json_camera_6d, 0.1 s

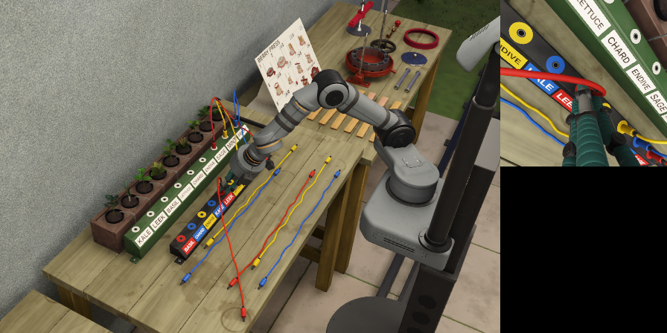R -85 71 1974, -46 50 73, -75 -66 -2, 16. Base. Camera 1417, 3 -75 -66
{"arm": {"position": [-0.085, 0.071, 1.974], "rotation": [-0.476, 0.559, -0.679, -0.748, -0.664, -0.021], "gripper": 0.016}, "base": [0.000, 0.000, 0.000]}

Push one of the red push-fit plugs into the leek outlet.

{"arm": {"position": [-0.082, 0.085, 1.990], "rotation": [-0.484, 0.564, -0.669, -0.767, -0.642, 0.013], "gripper": 0.007}, "base": [0.000, 0.000, 0.000]}
